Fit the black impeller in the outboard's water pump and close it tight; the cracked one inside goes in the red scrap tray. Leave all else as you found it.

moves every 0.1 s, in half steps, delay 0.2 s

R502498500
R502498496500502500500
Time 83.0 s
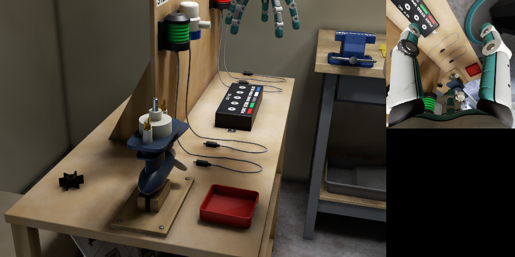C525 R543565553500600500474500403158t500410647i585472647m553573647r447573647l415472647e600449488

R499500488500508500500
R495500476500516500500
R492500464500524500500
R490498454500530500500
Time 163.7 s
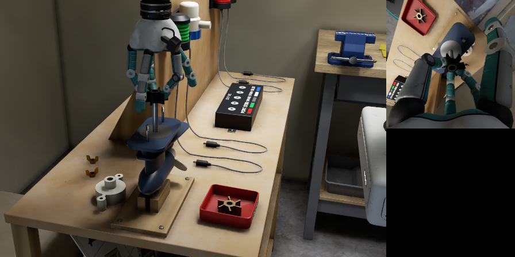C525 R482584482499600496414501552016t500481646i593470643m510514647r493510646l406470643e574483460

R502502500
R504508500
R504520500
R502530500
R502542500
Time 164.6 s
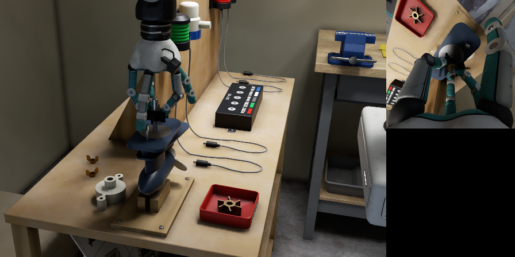C525 R482597482499600496414501552017t500481646i593470643m510514647r493510646l406470643e569485461

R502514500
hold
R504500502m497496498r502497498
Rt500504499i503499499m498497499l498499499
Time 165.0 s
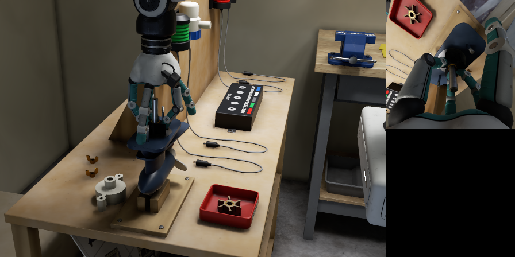C525 R482601482499600496414501552017t500481646i593470643m510514647r493510646l406470643e567486462

Ri504499498l496499498
Rt500503499i503499498m498497499r501497499l497499498
Rt500501499i499500500m499499499r501499499l501500500
Rt500500499i497501501m500500499r500500499l503501501
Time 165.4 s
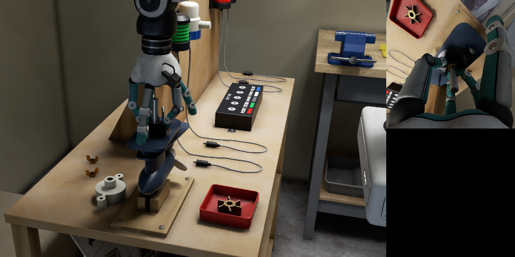C525 R482601482499600496414501552018t500480647i596469642m511515647r493511647l404469641e567486462

Rt500499500r500501500
Rt500499500m501501500r499501500
Rt500499500r499501500
Rt500497500m502503500r498502500
Rt500493500i506498497m505506500r495507500l494498497
Rt500490500i513496492m506508500r491511500l490497494
Rt500489500i515495490m507509500r490513500l489496493
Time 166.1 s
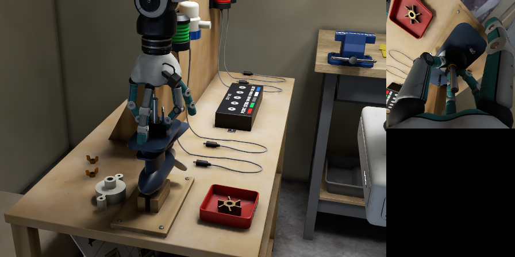C525 R482601482499600496414501552025t500477647i594469642m513518647r491514646l406469642e567486462

Ri512496491l489496492
Rt500497500i508497493l491497493
Ri505498496l493498494
Ri503499497l495498496
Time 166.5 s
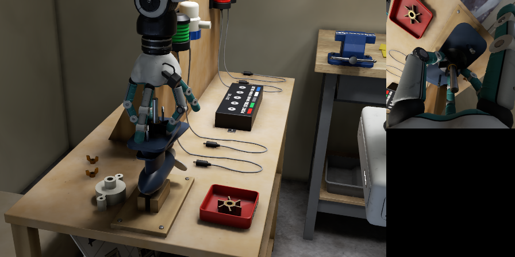C525 R482601482499600496414501552049t500466647i609465632m519526647r482526646l393465634e567486462

R502494500l496499497
R502478500i501500499
R500462498
R491458486500498500500
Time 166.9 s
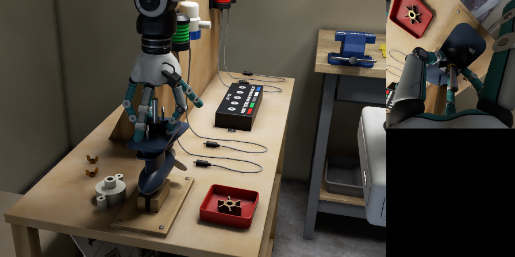C525 R482599482499600496414501552050t500466647i612464630m520527647r481527646l387463629e568485461

R477464469500496500500
R450470454500492500500
R428478447500488500500
R412498460502486500500
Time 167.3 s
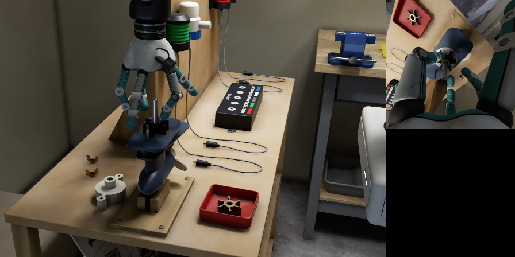C525 R476591476499600497413501549050t500466647i613463629m520527647r481527646l387463629e567486459

R407522478502484500500
R416550500502484500500
R431570513502482502500
R447586518502482502500
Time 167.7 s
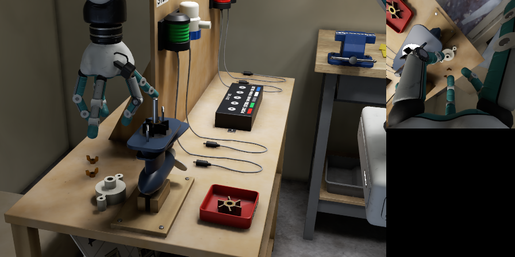C525 R456596470500600498408501538050t500467647i613463629m520527647r481527646l387463629e550497458

R463596520502484502500
R477598519500486502500
R487594515500488502500
R492574508502492502500
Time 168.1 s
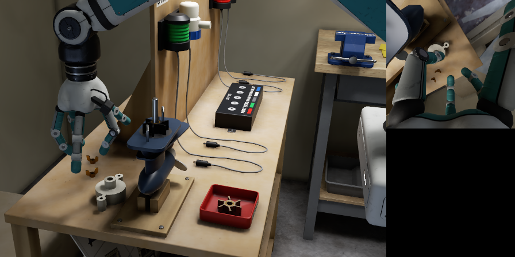C525 R446617474501600499404501526050t500467647i613463629m520527647r481527646l387463629e537510461

R498552504502494502500
R502532502
R504518502
R502508502
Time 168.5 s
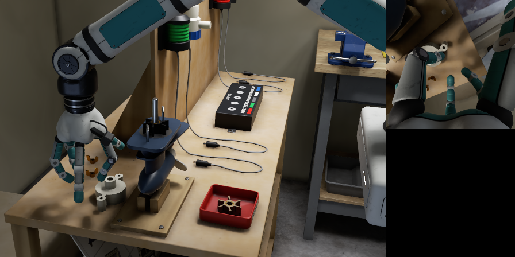C525 R445630475500600500402500522050t500467647i613463629m520527647r481527646l387463629e533517462

R502500502
hold
hold
hold
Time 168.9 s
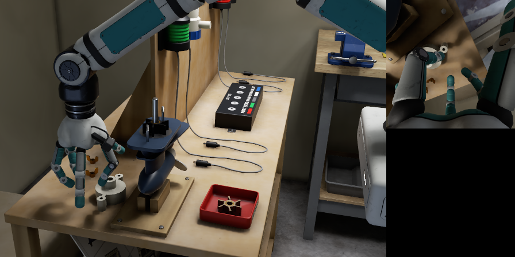C525 R445631475500600500402500522050t500467647i613463629m520527647r481527646l387463629e533517462

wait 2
R505496512500504500500
R507494522500508500500
R512492534500518500500
R514492539500526500500
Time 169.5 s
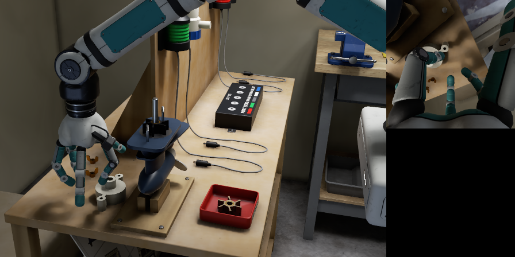C525 R445631477500600500403500525050t500467647i613463629m520527647r481527646l387463629e533517463

R514494541500528500500
R512500540500528500500
R512506534500522500500
R509508524500514500500
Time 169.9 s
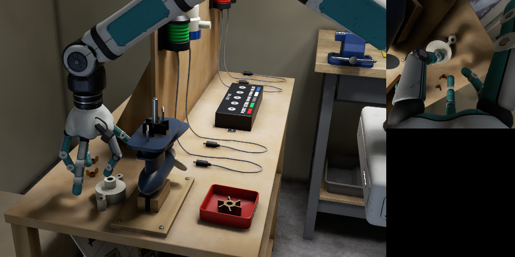C525 R448630485500600500410500544050t500467647i613463629m520527647r481527646l387463629e534516467

R507508514500508500500
R504508506500504500500
R502514502500502500500
R500516500
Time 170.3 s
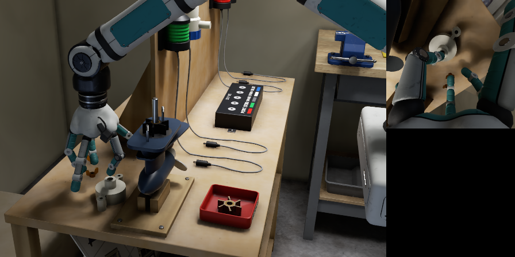C525 R449632489500600500414500551050t500467647i613463629m520527647r481527646l387463629e534517468

R492510498
R482502497
R476498497
R474498497
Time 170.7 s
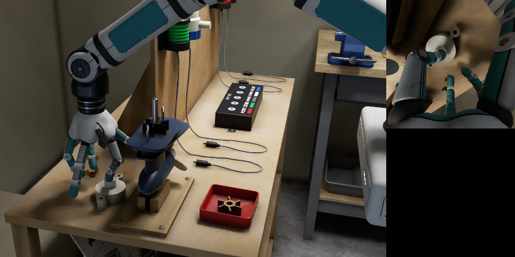C525 R446635488500600500414500551050t500467647i613463629m520527647r481527646l387463629e532521468

R480500497
R488498499t500501500
R496492500
R500486502
